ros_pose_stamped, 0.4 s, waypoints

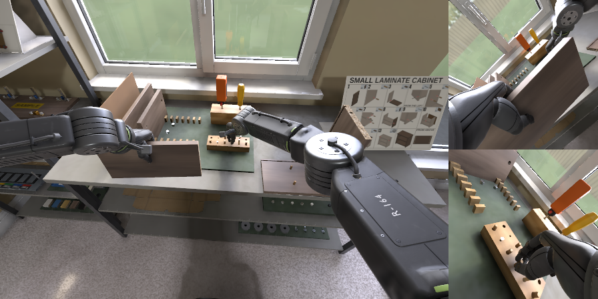R 694 15 801, 0 0 -100, 94 34 0, 1, tips 13 33 104, 20 46 105, 6 46 105, -8 35 49, -18 34 44. L 462 235 953, 0 0 -100, -100 2 0, 9, tips 15 -28 103, 18 -50 106, 4 -49 105, -10 -53 101, -25 -52 93. Base. Head 4 47. Camera 134 8 1350, 68 5 -73, 7 -100 0
right_pose: {position: {x: 0.6938, y: 0.0152, z: 0.8014}, orientation: {x: 0.574, y: 0.819, z: -0.001, w: 0.002}}
right_gripper: {position: 0.0006}
right_thumb: {thumb_x: 0.0128, thumb_y: 0.0328, thumb_z: 0.1040}
right_index: {index_x: 0.0197, index_y: 0.0461, index_z: 0.1049}
right_middle: {middle_x: 0.0056, middle_y: 0.0459, middle_z: 0.1046}
right_ring: {ring_x: -0.0080, ring_y: 0.0352, ring_z: 0.0487}
right_little: {little_x: -0.0181, little_y: 0.0342, little_z: 0.0441}
left_pose: {position: {x: 0.4615, y: 0.2354, z: 0.9527}, orientation: {x: 0.701, y: -0.713, z: 0.001, w: 0.001}}
left_gripper: {position: 0.0087}
left_thumb: {thumb_x: 0.0155, thumb_y: -0.0279, thumb_z: 0.1034}
left_index: {index_x: 0.0178, index_y: -0.0497, index_z: 0.1058}
left_middle: {middle_x: 0.0037, middle_y: -0.0486, middle_z: 0.1055}
left_ring: {ring_x: -0.0097, ring_y: -0.0534, ring_z: 0.1015}
left_little: {little_x: -0.0253, little_y: -0.0525, little_z: 0.0929}
base: {forward: 0.0000, left: 0.0000, turn_left: 0.000}
head: {pan: 0.070, tilt: 0.820}

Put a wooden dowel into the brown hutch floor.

right_pose: {position: {x: 0.6933, y: 0.0151, z: 0.8345}, orientation: {x: 0.575, y: 0.818, z: 0.000, w: 0.002}}
right_gripper: {position: 0.0003}
right_thumb: {thumb_x: 0.0132, thumb_y: 0.0353, thumb_z: 0.1030}
right_index: {index_x: 0.0196, index_y: 0.0441, index_z: 0.1049}
right_middle: {middle_x: 0.0054, middle_y: 0.0448, middle_z: 0.1048}
right_ring: {ring_x: -0.0080, ring_y: 0.0352, ring_z: 0.0497}
right_little: {little_x: -0.0181, little_y: 0.0342, little_z: 0.0451}
left_pose: {position: {x: 0.4613, y: 0.2352, z: 0.9537}, orientation: {x: 0.701, y: -0.713, z: 0.001, w: 0.001}}
left_gripper: {position: 0.0000}
left_thumb: {thumb_x: 0.0208, thumb_y: -0.0736, thumb_z: 0.0685}
left_index: {index_x: 0.0156, index_y: -0.0186, index_z: 0.0873}
left_middle: {middle_x: 0.0043, middle_y: -0.0320, middle_z: 0.0957}
left_ring: {ring_x: -0.0099, ring_y: -0.0536, ring_z: 0.1016}
left_little: {little_x: -0.0252, little_y: -0.0528, little_z: 0.0929}
base: {forward: 0.0000, left: 0.0001, turn_left: 0.000}
